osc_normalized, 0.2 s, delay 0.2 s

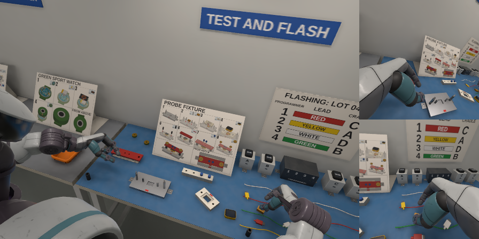R 697 -480 71, 8 47 -88, 99 -16 0, 18, tips 21 31 154, 23 85 155, 9 55 93. L 535 171 130, 13 -78 -61, -98 -17 0, 8, tips 21 -38 154, 23 -78 155, 9 -54 93. Camera 50 -398 858, 72 37 -59, 49 -87 4

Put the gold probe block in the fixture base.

[0.000, 0.001, -0.018, 0.000, 0.000, 0.000, 0.69, 0.000, 0.000, 0.000, 0.000, 0.000, 0.000, 0.000, 0.000, 0.000, 0.000, 0.000, 0.000, 0.000, 0.000, 0.000, 0.88, 0.000, 0.000, 0.000, 0.000, 0.000, 0.000, 0.000, 0.000, 0.000]
